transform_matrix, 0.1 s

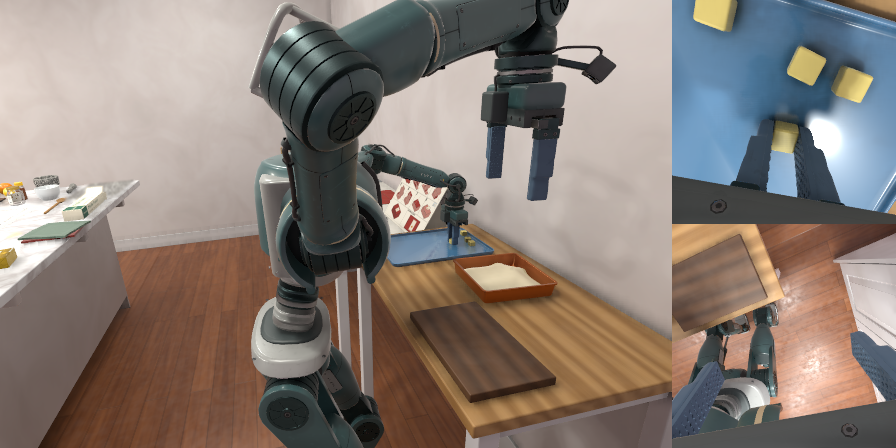R 294 -295 432, 0 0 -100, 0 -100 0, 110. L 494 484 19, 0 1 -100, 16 -99 -1, 19. Base. Camera 36 -797 563, 3 94 -33, 100 -5 -5
right matrix: 1.000 -0.001 0.001 0.294 -0.001 -1.000 0.001 -0.295 0.001 -0.001 -1.000 0.432; gripper: 0.110
left matrix: 0.987 0.161 0.002 0.494 0.161 -0.987 0.009 0.484 0.003 -0.009 -1.000 0.019; gripper: 0.019
base: 0.000 0.000 0.000

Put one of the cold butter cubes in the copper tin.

left matrix: 0.987 0.163 0.003 0.494 0.163 -0.987 0.009 0.484 0.004 -0.009 -1.000 0.034; gripper: 0.018
